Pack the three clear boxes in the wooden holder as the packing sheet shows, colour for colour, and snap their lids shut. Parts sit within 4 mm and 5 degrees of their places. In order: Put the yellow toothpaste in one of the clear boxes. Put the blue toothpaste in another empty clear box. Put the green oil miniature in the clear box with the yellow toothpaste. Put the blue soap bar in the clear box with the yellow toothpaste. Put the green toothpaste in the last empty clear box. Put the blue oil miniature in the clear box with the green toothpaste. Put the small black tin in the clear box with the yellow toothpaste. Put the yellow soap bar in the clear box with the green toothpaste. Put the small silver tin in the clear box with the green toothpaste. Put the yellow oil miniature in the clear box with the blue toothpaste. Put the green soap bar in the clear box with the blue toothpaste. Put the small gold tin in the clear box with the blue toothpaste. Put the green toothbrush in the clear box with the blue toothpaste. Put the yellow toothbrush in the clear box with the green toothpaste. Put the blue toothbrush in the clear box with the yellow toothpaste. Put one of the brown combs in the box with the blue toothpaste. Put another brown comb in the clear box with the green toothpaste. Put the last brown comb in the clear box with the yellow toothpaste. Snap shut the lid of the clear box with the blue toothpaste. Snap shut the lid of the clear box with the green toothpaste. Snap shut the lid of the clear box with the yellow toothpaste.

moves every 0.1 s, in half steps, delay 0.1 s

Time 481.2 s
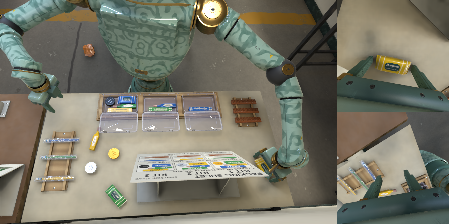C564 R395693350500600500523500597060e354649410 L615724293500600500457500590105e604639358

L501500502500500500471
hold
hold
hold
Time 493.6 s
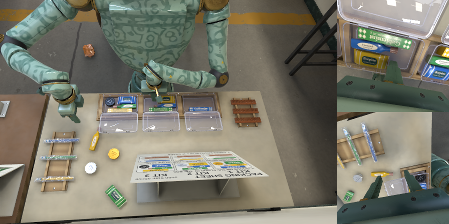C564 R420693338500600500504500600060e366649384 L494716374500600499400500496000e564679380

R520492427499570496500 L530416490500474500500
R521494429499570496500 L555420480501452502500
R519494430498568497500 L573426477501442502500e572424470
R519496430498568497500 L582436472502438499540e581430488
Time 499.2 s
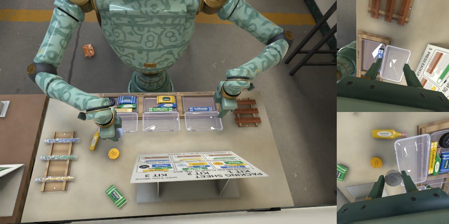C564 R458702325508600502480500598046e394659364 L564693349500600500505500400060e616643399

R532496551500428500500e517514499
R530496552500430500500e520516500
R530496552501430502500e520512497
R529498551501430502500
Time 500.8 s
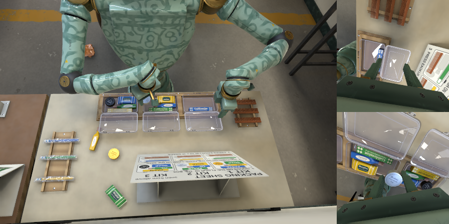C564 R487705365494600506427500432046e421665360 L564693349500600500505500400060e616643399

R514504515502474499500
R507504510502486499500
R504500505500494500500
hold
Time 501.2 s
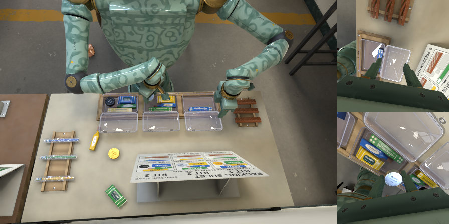C564 R490706368493600506439500420046e423666360 L564693349500600500505500400060e616643399

hold
hold
hold
R498526504500494500500
R498550507498490501500
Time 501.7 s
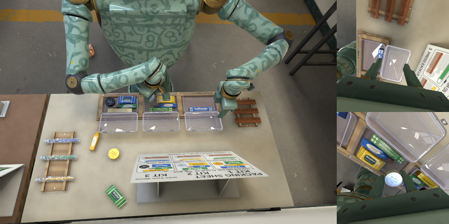C564 R490706368493600505441500420046e423668361 L564693349500600500505500400060e616643399

R496554508498492501500
R498542504
R498532501
R498522501
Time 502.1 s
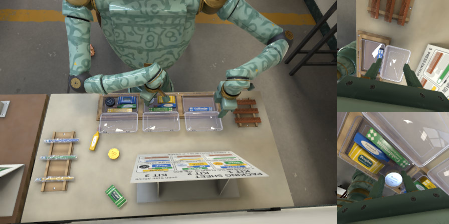C564 R489717369492600505444500417046e423675367 L564693349500600500505500400060e616643399

R498514501
R500510500499500498510
R500506500500500500503
R500498500500500500500e501506504
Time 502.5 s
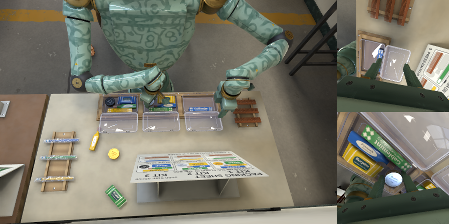C564 R489720369492600505444500417057e422677369 L564693349500600500505500400060e616643399

R500482500
R500470503499500498500
R498476501494500492500
R498490501492500486500
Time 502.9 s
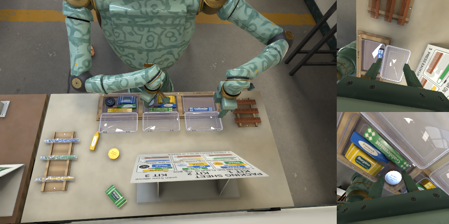C564 R489716369493600504445499417049e421676368 L564693349500600500505500400060e616643399

R498498501494500489500 L498498501
R500500500496500495500
hold
R500500500500500500467
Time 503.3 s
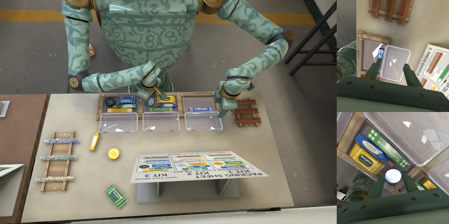C564 R489716369500600500445500417049e419678370 L564693349500600500505500400060e616643398

hold
hold
hold
R498500501
R495506504
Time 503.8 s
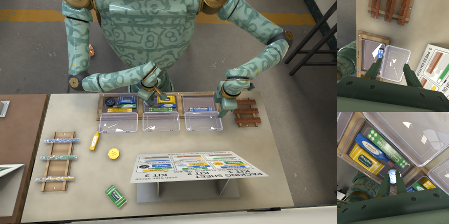C564 R489716369500600500445500417016e419678370 L564693349500600500505500400060e616643398

R490512507
R491514504
R497512502
R502506506
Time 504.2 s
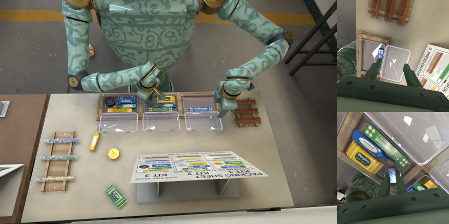C564 R488718370500600500445500417016e417680372 L564693349500600500505500400060e616643398

R503504510
hold
R501502504
R500492503
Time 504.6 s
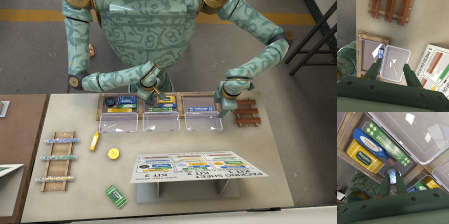C564 R488718371500600500445500417016e418680372 L564693349500600500505500400060e616643398

R500482503e504492492
hold
R500494500
hold
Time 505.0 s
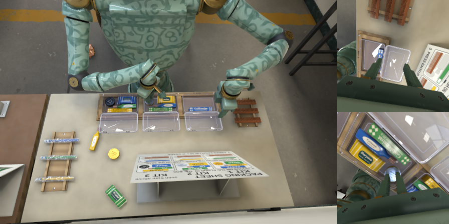C564 R488716372500600500445500417016e418679371 L564693349500600500505500400060e616643398

hold
R502476499
R498456494500508500500
R487464483500532500500
R472482473502558499500
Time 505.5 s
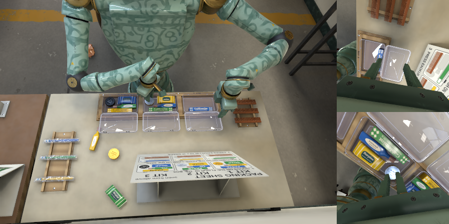C564 R488710370500600500440499420016e417673366 L564693349500600500505500400060e616643398

R467490470502570499500e461482492
R464492470500574500530e462484496
R464492470500574500500e462480494
R466492468500572500500e462478494
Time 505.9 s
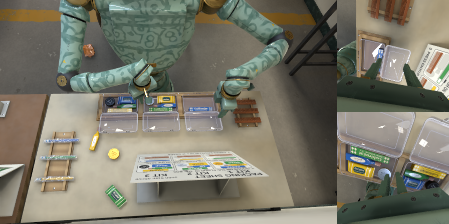C564 R481708364500600500408500460044e409669364 L564693349500600500505500400060e616643399

R464492470500572500500e464478495
R464492470500572500500e464478495
R465492471500572500500e465478497
R465492471500572500500e466476498
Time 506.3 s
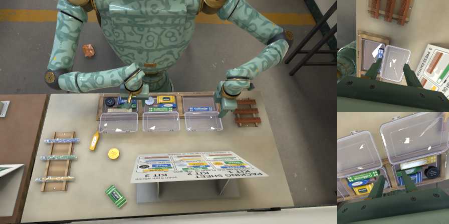C564 R473707357500600500401500513046e401664364 L564693349500600500505500400060e616643398

R464490470500572500500e466476501
R462492471502572499500e467478503
R462490471502574499500e468478502
R464490472500572500500
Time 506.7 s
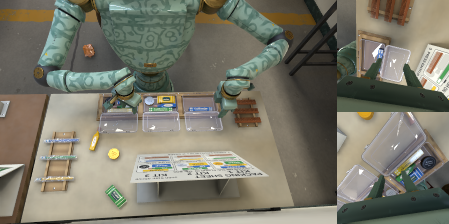C564 R465705351500600500422500563046e394659364 L564693349500600500505500400060e616643398

R464490472500572500500
R464490472500572500500
R464492472500572500500
R464492472500572500500
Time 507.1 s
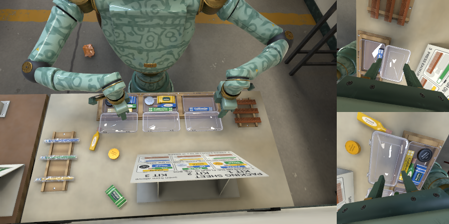C564 R457703345500600500465500594046e387654365 L564693349500600500505500400060e616643398

R464492472500572500500e476484508
R462492471500572500500e477486510
R462496471502572499500
R462498471502574499500
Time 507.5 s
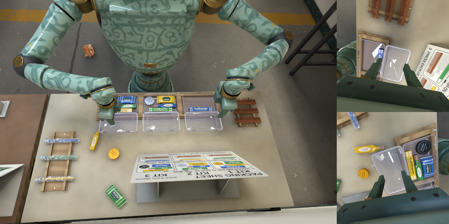C564 R449702338500600500519500598046e382650367 L564693349500600500505500400060e616643398

R464502472500572500500
R464504472500572500500
R464506472500572500500
R464508472500572500500
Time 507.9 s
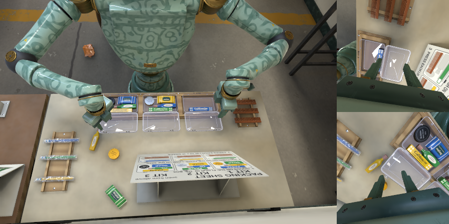C564 R442702332500600500567500574046e378647368 L564693349500600500505500400060e616643398

R464510472500572500500
R465512471500572500500
R465514471500572500500
R467514473500570500500
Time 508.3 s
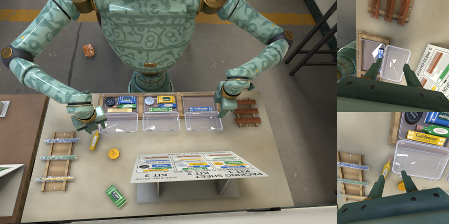C564 R435705327500600501593500535046e377646369 L564693349500600500505500400060e616643398

R474512479500558500500e495506506
R481510485498542501500
R488508491498526501500
R494504495499516498500
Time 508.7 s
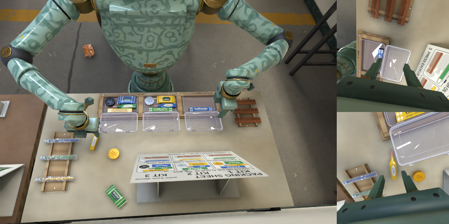C564 R429707322500600501600500493046e376646370 L564693349500600500505500400060e616643398

hold
R498500501500502500500
hold
R500498500
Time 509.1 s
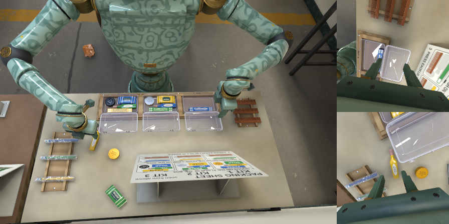C564 R428708321500600500599500485046e376647371 L564693349500600500505500400060e616643398

hold
hold
hold
R504526499500504500500
R509552496500506500500
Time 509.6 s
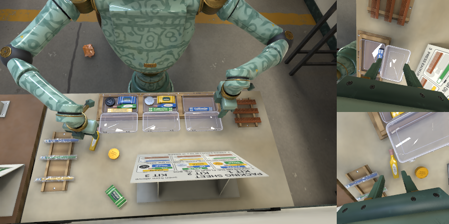C564 R428708321500600500599500485046e376647370 L564693349500600500505500400060e616643398

R508564494500506500500
R503560498
R501544502
R500526500
